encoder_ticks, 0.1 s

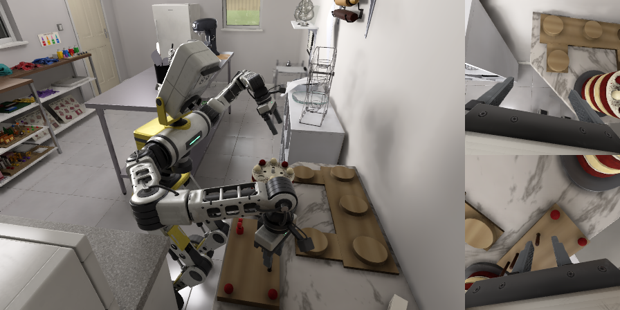R joints 109 45 -98 70 101 -99 -138, 528 -317 112, 0 0 -100, -30 -95 0, 36. L joints 151 67 -115 130 -80 88 64, 373 260 199, 50 4 -87, 9 -100 0, 110. Torso joints 310. Base. Camera 602 -732 676, -35 77 -53, 91 41 0
3283,2562,930,2846,3196,921,482,36,3763,2815,743,3529,1138,3049,2780,110,310,0,0,2048

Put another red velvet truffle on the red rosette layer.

3252,2570,921,2771,3173,949,378,36,3763,2815,743,3530,1138,3050,2780,110,310,0,0,2048
